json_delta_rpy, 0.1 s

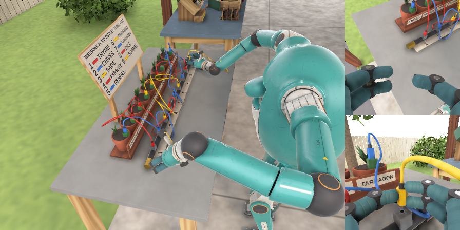R 571 -570 80, 81 -58 -1, -58 -81 0, 7, tips 0 -13 129, 12 11 132, -12 11 131. L 430 421 252, 54 -37 -76, -57 -82 0, 26, tips 0 22 130, 12 -21 131, -12 -21 131. Base. Camera 198 961 933, 25 -72 -65, -96 -26 -8

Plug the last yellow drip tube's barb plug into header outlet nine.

{"right": {"position": {"x": 2.4, "y": -6.6, "z": -0.4}, "grip": 0.00}}
